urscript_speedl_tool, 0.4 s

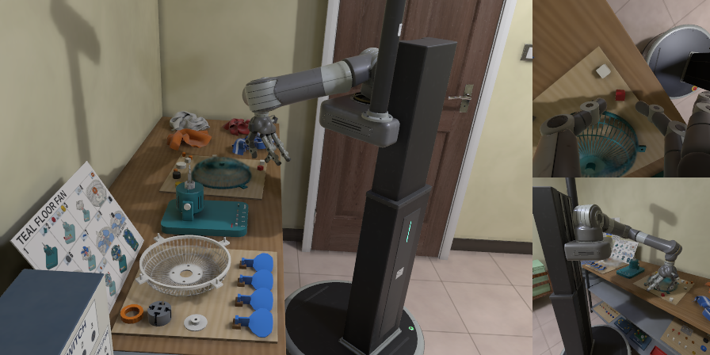R 19 732 1795, 4 100 -3, 74 -5 -67, 48, tips 0 -37 176, 30 123 159, 0 35 178, -30 123 159. Base. Camera 805, 2 42 91, 100 -6 0

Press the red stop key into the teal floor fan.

speedl(in_tool([-0.001, 0.001, 0.025, 0.00, -0.02, 0.04]), a=5)
rq_move(201)
set_thumb([0.000, 0.026, -0.001])
set_index([0.000, 0.000, 0.000])
set_middle([0.000, -0.023, 0.000])
set_ring([0.000, 0.000, 0.000])
set_base([0.000, 0.000, 0.000])
